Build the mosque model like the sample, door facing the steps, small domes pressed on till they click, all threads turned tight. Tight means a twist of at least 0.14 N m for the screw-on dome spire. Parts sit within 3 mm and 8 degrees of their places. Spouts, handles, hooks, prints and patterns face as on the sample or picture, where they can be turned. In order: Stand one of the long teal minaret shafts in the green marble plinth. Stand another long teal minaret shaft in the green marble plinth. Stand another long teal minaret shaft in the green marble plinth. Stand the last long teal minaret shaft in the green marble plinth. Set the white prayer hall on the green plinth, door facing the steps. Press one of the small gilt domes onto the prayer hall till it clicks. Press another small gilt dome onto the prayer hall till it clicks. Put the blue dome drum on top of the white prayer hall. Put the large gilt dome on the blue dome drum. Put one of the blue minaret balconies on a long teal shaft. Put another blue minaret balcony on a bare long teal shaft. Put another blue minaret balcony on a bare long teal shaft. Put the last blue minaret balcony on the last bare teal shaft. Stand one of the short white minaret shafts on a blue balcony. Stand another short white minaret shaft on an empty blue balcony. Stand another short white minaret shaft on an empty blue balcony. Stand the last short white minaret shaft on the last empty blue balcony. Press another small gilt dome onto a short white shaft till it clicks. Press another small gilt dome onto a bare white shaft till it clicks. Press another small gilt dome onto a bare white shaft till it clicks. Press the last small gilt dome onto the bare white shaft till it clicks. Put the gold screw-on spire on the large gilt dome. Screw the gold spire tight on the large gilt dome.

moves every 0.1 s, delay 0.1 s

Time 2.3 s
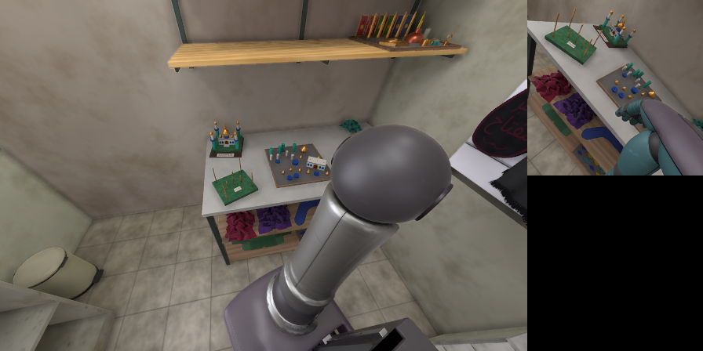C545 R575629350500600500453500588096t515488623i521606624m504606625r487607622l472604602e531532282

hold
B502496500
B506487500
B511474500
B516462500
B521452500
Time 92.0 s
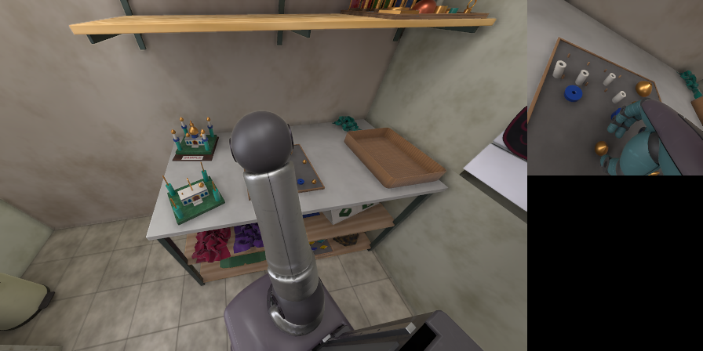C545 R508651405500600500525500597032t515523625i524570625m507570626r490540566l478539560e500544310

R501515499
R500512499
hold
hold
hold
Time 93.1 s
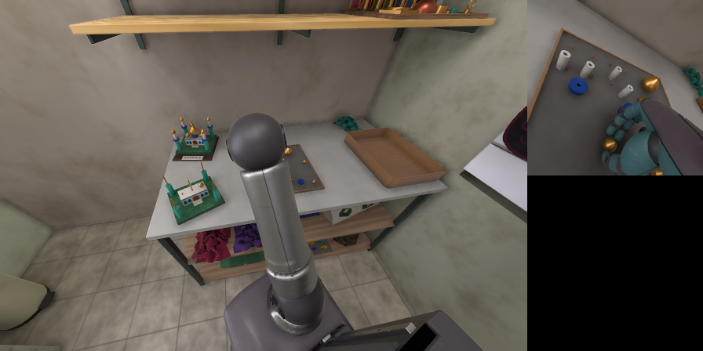C545 R508656405500600500525500597020t515529625i524565626m507564626r490540566l478539560e498545312

Rt500505500i500494500m500494500
Rt500500499i500492499m500500499
Rt500506498i500496499m499497498
Rt501511496i499496498m499495497r500500498l500500498
Rt502515496i498496498m499494498r500500497l501500497
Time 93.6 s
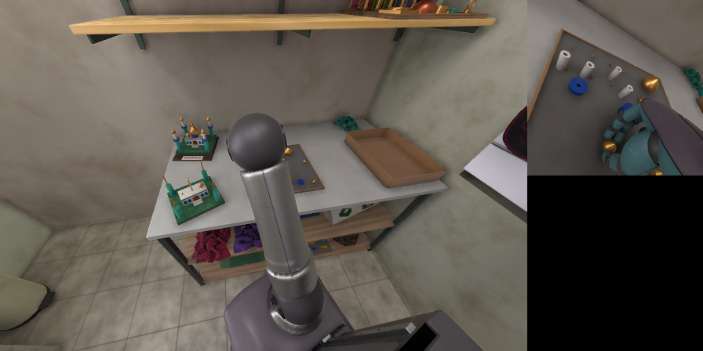C545 R508656405500600500525500597014t515531624i524559626m506560625r490540566l478539559e498545312

R500494499t501512497i499496498m500495498
R498483498r500500497l501501497
R488473495500497500500t501510497r500500497
R473467488500491500500i499495498l501500498
R461467483500485500500r500500497l500500498
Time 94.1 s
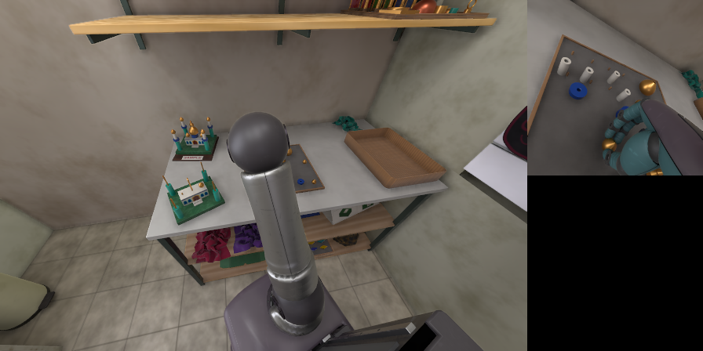C545 R505650404500600500523500597013t515532624i524559625m506560625r490540561l479540555e500543307

R455471480500480500500
R455474480500477500500t501511497m500494498r500501497l500500498
R456477480500475500500l500501498
R456477481500475501500i499494499r500501498
R456477481500475501500t501512496
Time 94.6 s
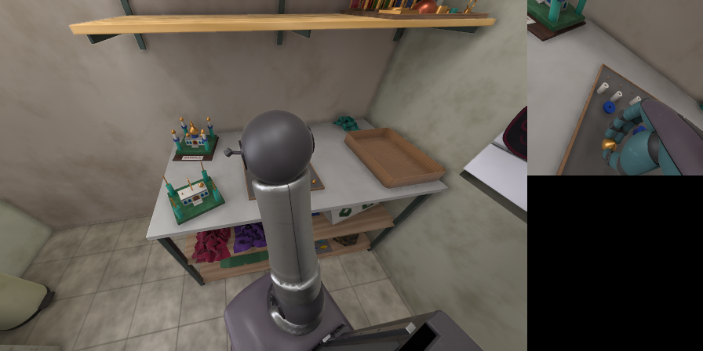C545 R487639396501600500492500600013t515532624i524559625m506560626r490541557l479541552e507537298

R455477481500475501500t501513496i498493498m499493497r499501499l500501499
R456477481500474500500t501514496
R456477481500474500500r499501499
R456477480500474500500m500493497r500501499
R456477480500475501500
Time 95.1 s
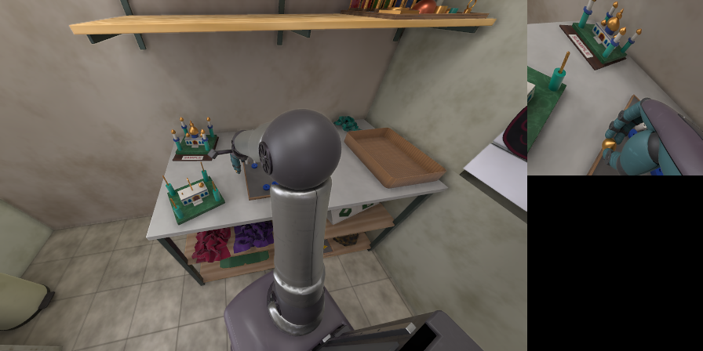C545 R471631390501600500462500592012t515532624i524559626m506560626r490542556l478542551e513536295

R456478480500475501500
R456478481500475501500
R455478481500474501500
R455480481500474500500
R455481480499474500500
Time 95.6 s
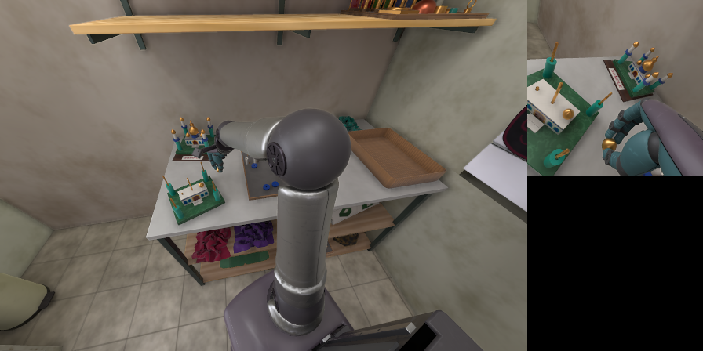C545 R453623382500600500432500574012t515532624i524559626m506560626r490542556l478542551e515535294

R454484480499475500500
R454487479500475501500
R453492479500475501500
R453497479500475501500
R452507479500475501500
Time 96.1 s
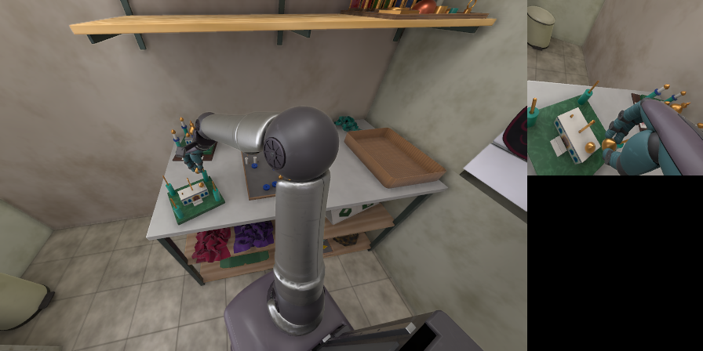C545 R434618374500600500411500546012t515532624i524559626m506560626r490543556l478542551e514537299

R453520480500477501500
R459533482500482500500
R469543486500488500500
R480544491
R490540494t500513496m500492496r500501500
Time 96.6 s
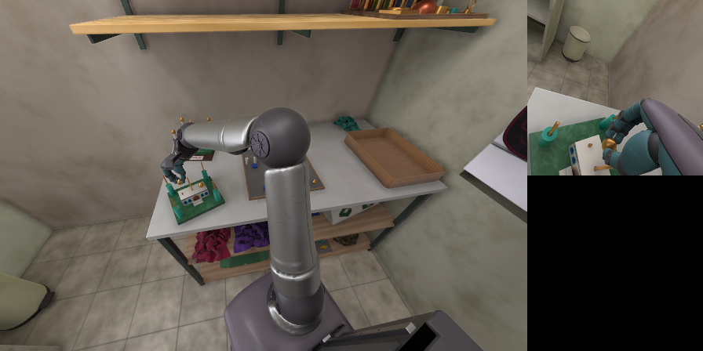C545 R417628367501600500402501521012t515532624i524559626m506560626r490543556l478542551e508542311

R496529497
R500517498
hold
hold
hold
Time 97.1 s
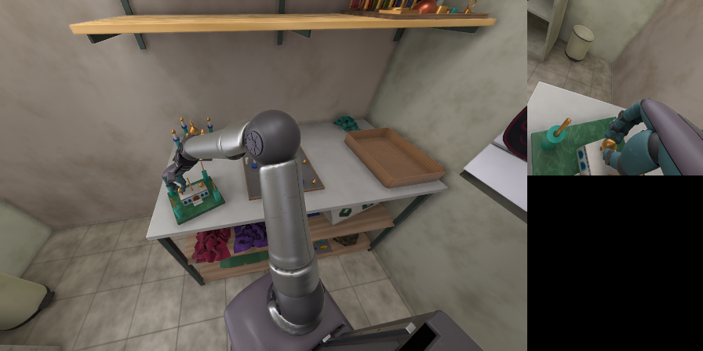C545 R415638366500600500402500520012t515532624i524559626m506560625r490543556l478542551e505546316

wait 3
R502499500
hold
hold
R502500500
R502501500
R502503500
R501504500
R501505499
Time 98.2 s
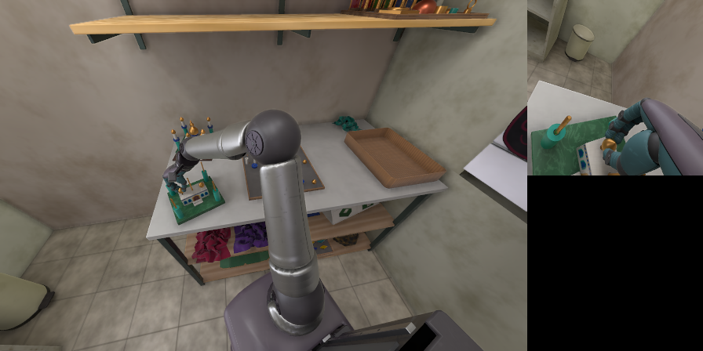C545 R416639367500600500402500520012t515532624i524559626m506560625r490543556l478542551e506546317

R501506499
R501506499
R501505500
R501504500
hold
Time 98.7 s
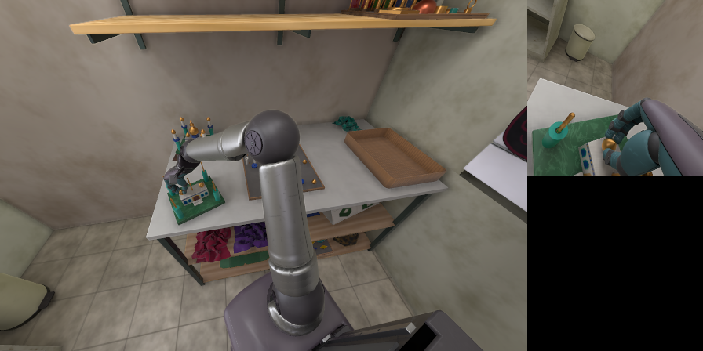C545 R416641366500600500402500520012t515532624i524559626m506560625r490543556l478542551e505547318

hold
hold
R502501500t501518494i499491497m499489495
R502502500t501520494
R502504500m499488494
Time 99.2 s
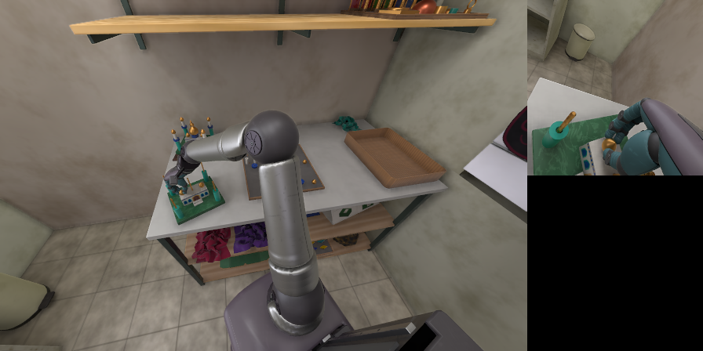C545 R416641366500600500402500520012t515532624i524559626m506560625r490543556l478542551e505547318

R501507500
R501510500
R501512500
R502512500
R502513500t502521492i497491496m500491496
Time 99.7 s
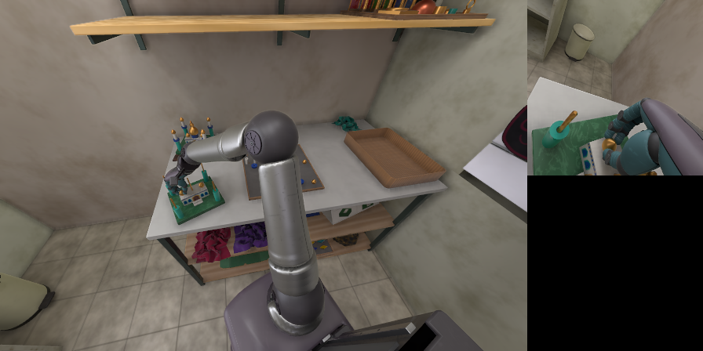C545 R415642367500600501402499520012t515532625i524558625m505559625r490543556l478542551e504547319

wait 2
R502510501
R502507501
R502504501
R502500501
R502498501
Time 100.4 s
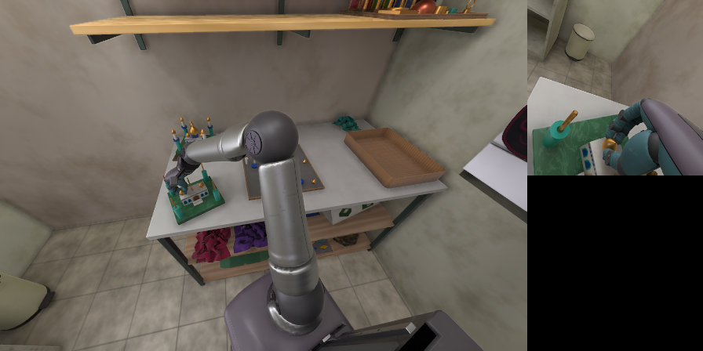C545 R415642367500600500402500520012t515532624i524559625m506560625r490543556l478542551e505547319

R502496501
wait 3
Rt501515496i499492498m500492497
R501497500t500505499i500497499m500497499
Rt500499500i500501500m500501500
Rt500497500i499503500m500503500
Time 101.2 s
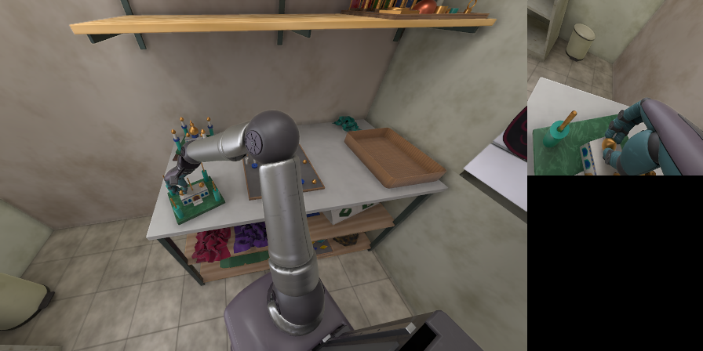C545 R416642366500600500402500520012t515532624i524559625m506560625r490543556l478542551e505547318

Rt500495500i500505500m500505500
Rt500483500i501518500m500517500r500498503l500500503
Rt500485500i500517500m500516500r500499503l500499503
Rr500498507l501498506
Rr500500504
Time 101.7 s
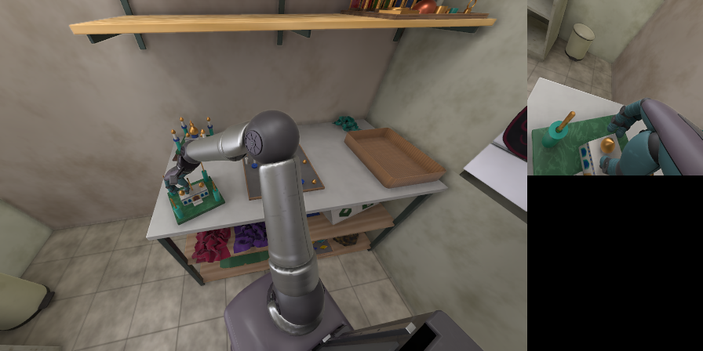C545 R416641367500600500402500520045t515517624i524577626m506577625r490542559l478541554e505547318

Rr500500504l500500503
Rr500500502l500500502
R501499500r500500502l500500502
R501497500l501499502
R502487500r500499501
R503474501r500499501
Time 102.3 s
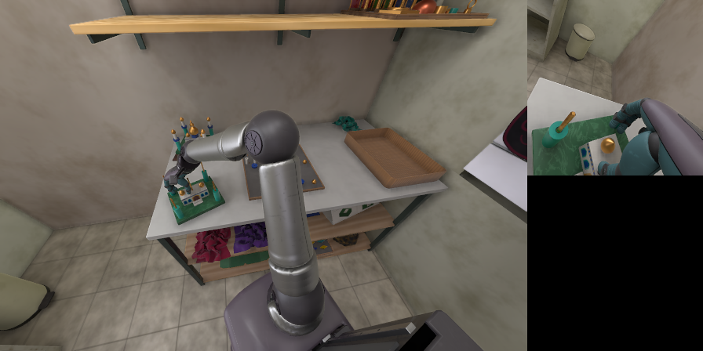C545 R416641367500600500402500520049t515514624i524579625m506579625r490541565l479539559e505546317

R509458504500502500500
R517448508500504500500
R529451515500511500500r500500501
R538461519500517500500
R544475522500522500500
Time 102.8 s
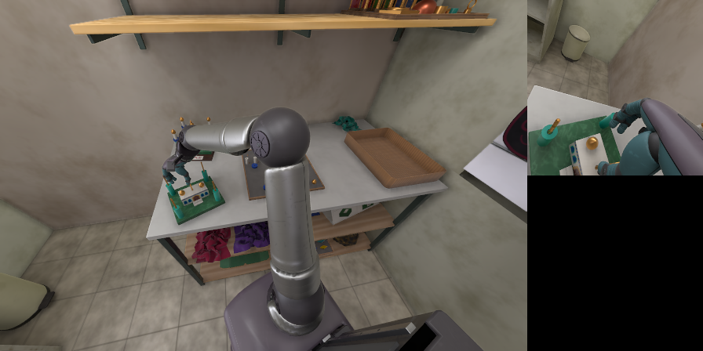C545 R421625370500600500403500526049t515515624i524579625m506579625r490540566l479539560e510541309

R545487523500524500500
R545496523500525500500
R545502524500526500500
R544506523500526500500
R544509523500525500500
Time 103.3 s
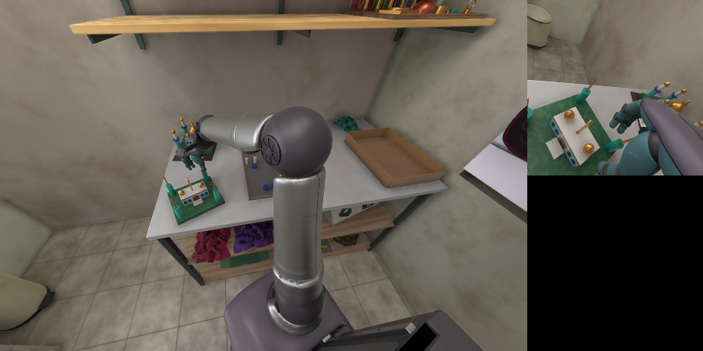C545 R438621379500600500418500557049t515515624i524579625m506579625r490540566l479539560e513537300

R543511522500525500500
R543513522501525500500
R542514522500526500500
R542514522500526500500
R542514522500526500500
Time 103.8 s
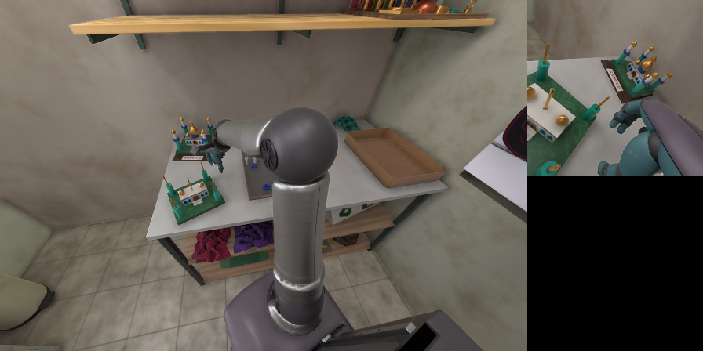C545 R455626388500600500442500582049t515515624i524579625m506579625r490540566l479539560e512537298

R542514522501525500500
R542515522501525499500
R542515522501525499500
R542514522500526500500
R542514522500526500500
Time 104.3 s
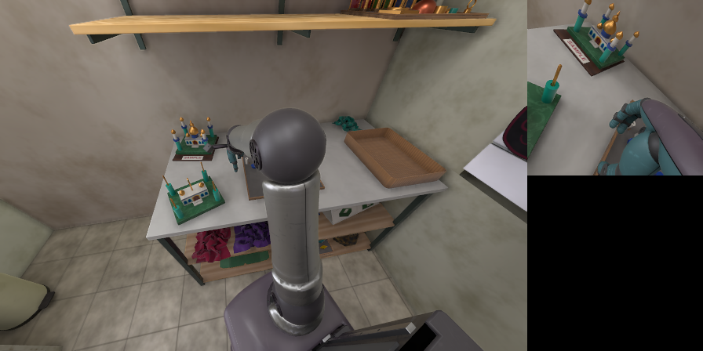C545 R471632398500600500474500597049t515515624i524579625m506579625r490540566l479539560e508538299

R542514522500526500500
R542514522500525499500
R542515522500525499500
R543515522501526500500
R542514522501526500500
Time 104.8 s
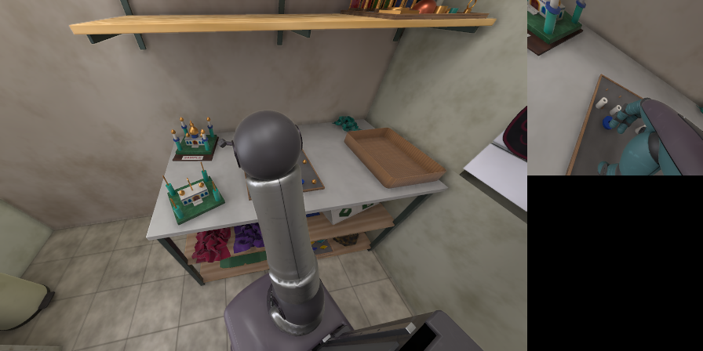C545 R488638407500600499509501600049t515515624i524579625m506579625r490540566l479539560e500541305

R542514522501526500500
R542514522500525499500
R543515522500525499500
R543515523500522500500
R543516522500518500500
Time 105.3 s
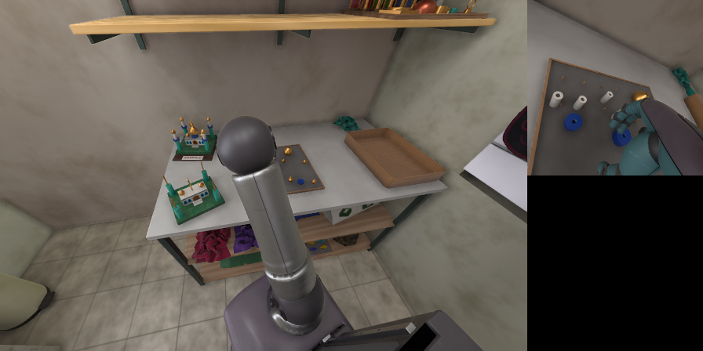C545 R504644416500600500543500590049t515515624i524579625m506579625r490540566l479539560e492549314

R538516519500512500500
R530515515501507500500
R519511509
hold
hold
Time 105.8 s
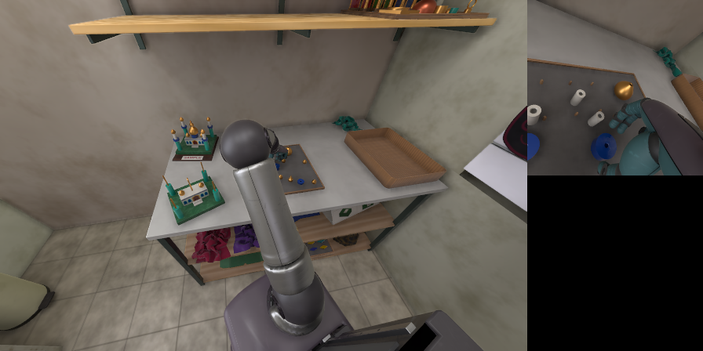C545 R516650422500600500555500583049t515515624i524579625m506579625r490540566l479539560e493553322

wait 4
R500499499
hold
hold
R500504499499501500500
R500509499
R500513499
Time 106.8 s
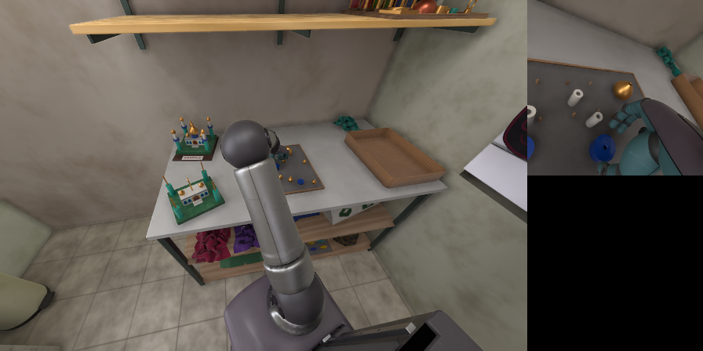C545 R517651422500600500556500583049t515515624i524579625m506579625r490540566l479539560e492554323

R500514499
R500512499
R500510499
hold
hold
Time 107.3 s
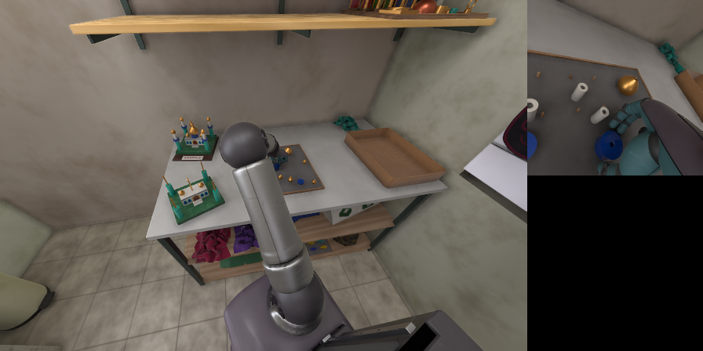C545 R517656422500600499556501583049t515515624i524579625m506579625r490540566l479539560e491556325

hold
hold
Rt500505500i500495500m500495500
hold
Rt500505500i500495500m500495500
Rt500504500i500495500m500495500
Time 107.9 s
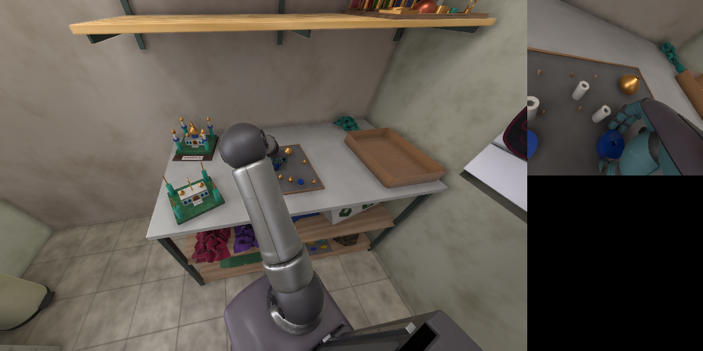C545 R517656422500600499556501583040t515519624i524574625m506574625r490540566l479539560e491556325

Rt500504500i500495500m500495500
Rt500504500i500495500m501495500
Rt499500500i500499500m501499500
Rt500508498i500497499m500497498r500500499l500500499
Rt501516496i499494498m499493497r500500497l500500497
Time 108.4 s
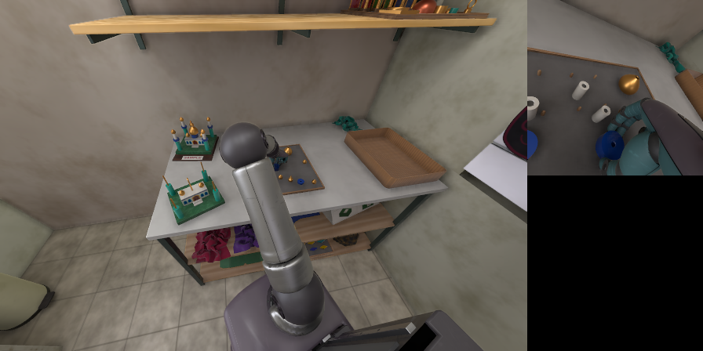C545 R517656422500600499556501583037t515519625i524571626m507571626r490540566l479539560e491556325

Rt502522495i499491498m499490497l501500497
R500493499t502520496m500490497r500500497
R497482497i499490498m500489497r500500497l501501497
R487473492500497500500
R470470483500493500500t502519495r500500497
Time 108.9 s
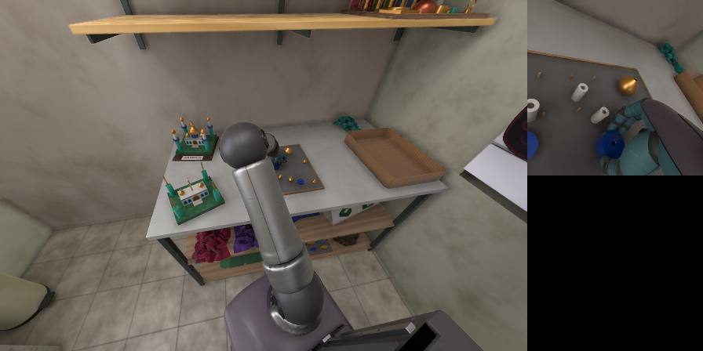C545 R516652422500600500556500583033t515522624i524570625m506571625r490540561l479540555e491554322

R454472474500487500500r500500497l500500498
R443474468500482500500
R439476466500478500500r500501497l500500498
R437477465500477500500
R437477465500476500500
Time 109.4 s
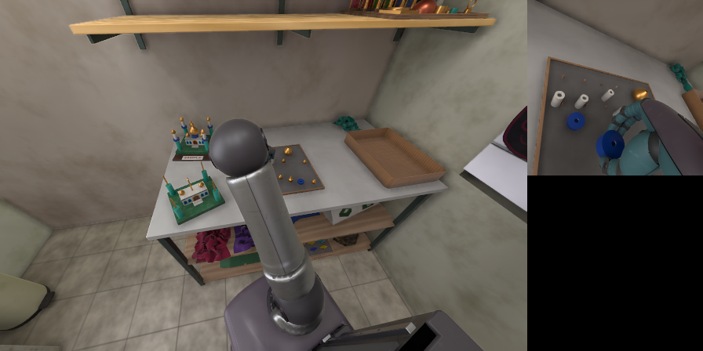C545 R495642410500600500535500594033t515522624i524570625m506570625r491541557l479540552e492545307

R437477465500475500500r499501499l500501499
R437477465500475500500
R437477465500475500500
R437477465500475501500r500501499l500501499
R437478464500475501500
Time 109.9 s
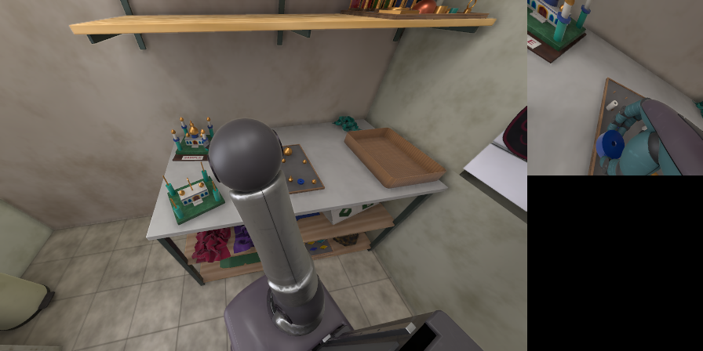C545 R469633397501600500501500600033t515522624i524570625m506570625r490542556l478541551e496539295

R437478464500475501500
R437477464500475500500
R437477465499475500500
R437477465499475500500
R440478467500478501500
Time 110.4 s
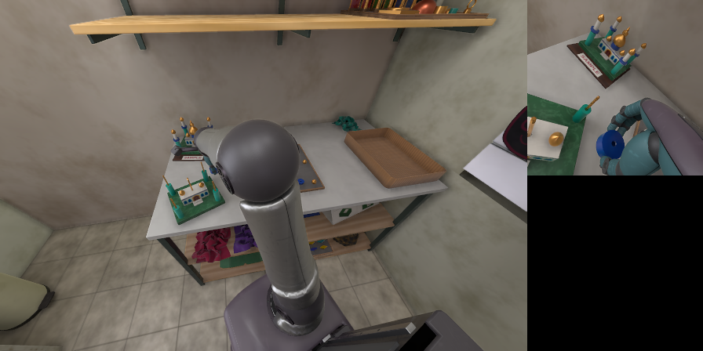C545 R446626384501600500470500596033t515522624i524570625m506570625r490543556l478542551e500537291

R445481469500482501500
R454488473500488501500
R464498479
R477504486500496500500
R488505493
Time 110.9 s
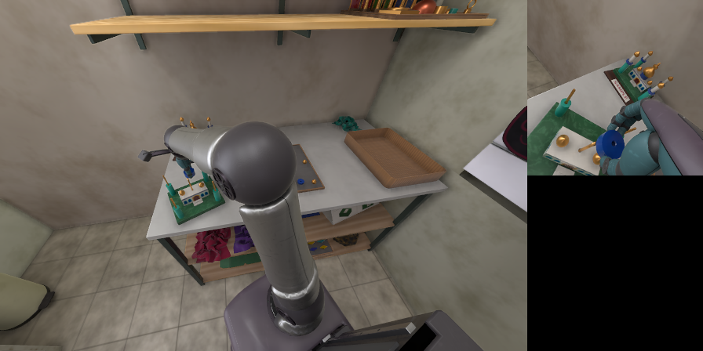C545 R425621373500600500452500587033t515522624i524570625m506570625r490543556l478542551e498537290

hold
R500500499500500501500
hold
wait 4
R502499500
hold
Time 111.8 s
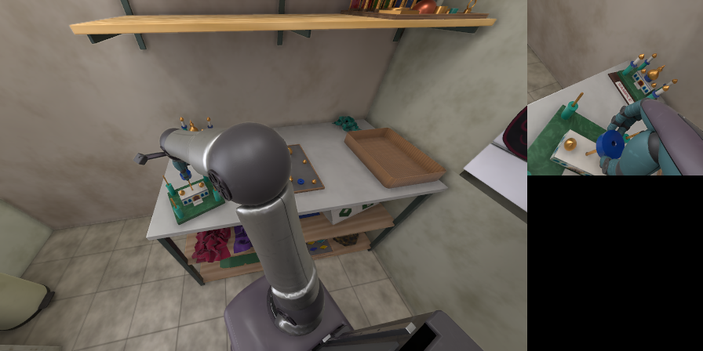C545 R424622372500600500451500587033t515522624i524570625m506570625r490543556l478542551e498538290

hold
R502500500
R502502499
R502503499
R502504499
R501505500
R501505500
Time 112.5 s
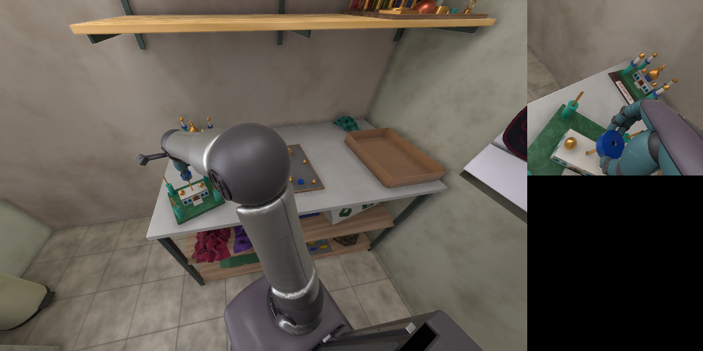C545 R424623372500600500451500587033t515522624i524570625m506570625r490543556l478542551e497538290

R501505500
R502505499
R502504499
hold
hold
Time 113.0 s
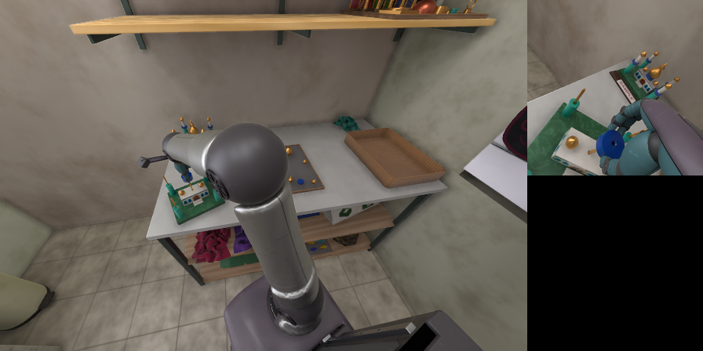C545 R425625372500600500451500587033t515522624i524570625m506570625r490543556l478542551e497538291

hold
hold
R501503500t503520495m500490497
R501508500
R501515500
R501519500
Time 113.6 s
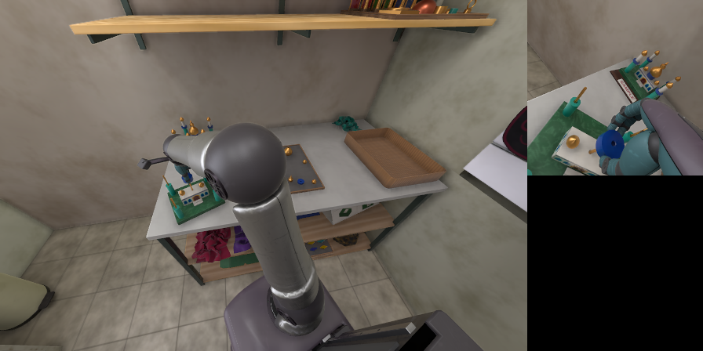C545 R424628372500600500451500587033t516522624i524570625m506570625r490543556l478542551e496538291

R501523499
R502525499
R502524499
R501522500
R501519499
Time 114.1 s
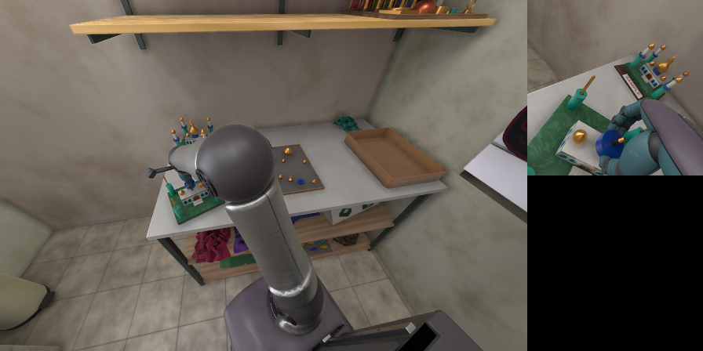C545 R425637372500600500451500587033t516522624i524570625m506570625r490543556l478542551e492540293

R501515500
R501512500
R502508500
hold
hold
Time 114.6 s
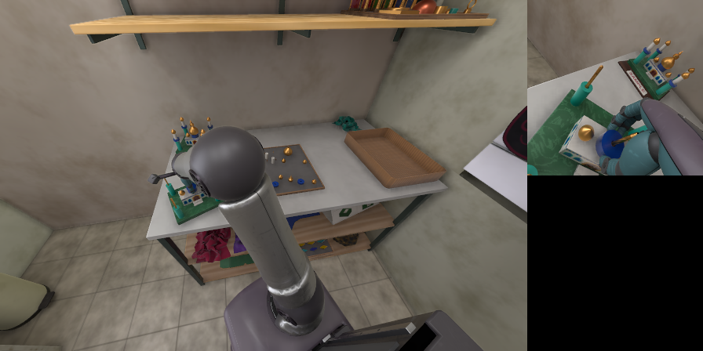C545 R424642372500600500451500587033t516522624i524570625m506570625r490543556l478542551e490541294

hold
Rt500515497i499492498m500493498
R501500500t500505499i499497499m500497499
Rt500499500i500501500m500501500
Rt500497500i500503500m500503500
Rt500495500i500505500m500505500
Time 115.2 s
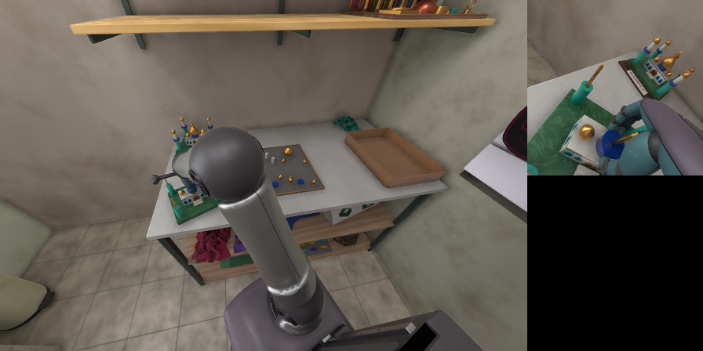C545 R424642372500600500451500587037t516520624i524572625m506572625r490543556l478542551e490541295

Rt500487500i500515500m500515500r500500503l500499504
Rt499489500i500512500m500512500r500499504l500499503
Rt499493500m500507500r500498507l501498506
Rt499499500r500499504l500500503
Rr500500504l500500503
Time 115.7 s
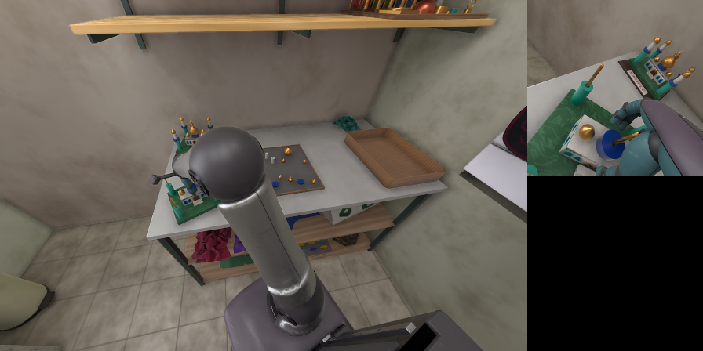C545 R424642372500600500451500587061t515508624i524585625m506585626r490541561l479540555e489541295

R501497499r500500502l500500502
R501487499r500500502
R501474499r500500502
R501456500500500500500r500500502l500500501
R504446502r500499501
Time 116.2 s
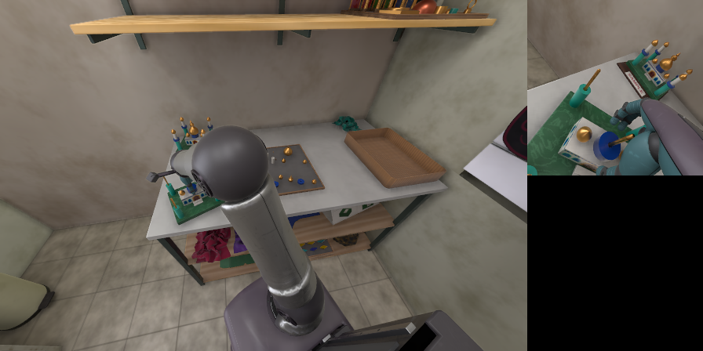C545 R425638372500600500451500587061t515509625i524585625m506584626r490541565l478540558e491541294

R517449511r500499501
R532462522500501500500l501499501
R547481533500503500500
R555496539500505500500
R559506541500506500500
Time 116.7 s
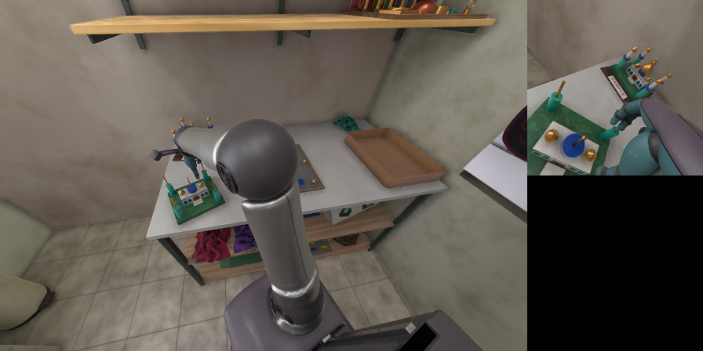C545 R436623381500600500453500588061t515509625i524585625m506584626r490540566l479539560e501537293

R561509542500507500500
R561510542500507500500
R560511542500508500500
R560511542500508500500
R560511542500508500500
